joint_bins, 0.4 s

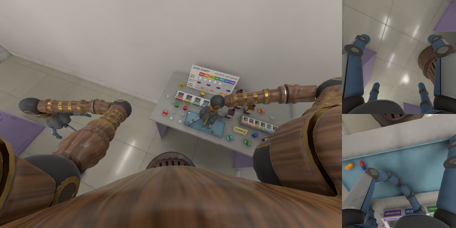R joints 64 83 -134 126 54 -61 66, 427 -296 4, -1 0 -100, 99 15 -1, 14, tips 0 -16 162, 147 0 157, 0 17 162, -143 0 161. L joints -7 48 87 105 -49 -102 42, 437 651 71, 0 0 -100, 69 -73 0, 195, tips 0 110 179, 110 0 179, 0 -110 179, -110 0 179. Torso joints 417. Camera 98 -5 840, 44 -3 -90, -8 -100 0

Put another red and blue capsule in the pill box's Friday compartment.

128 128 128 128 128 128 128 2 128 132 129 128 128 128 128 124 129 128 128 128 128 128 128 128 128 128 128 255 128 128 128 128 128 128 128 128 128 128 128 128 128
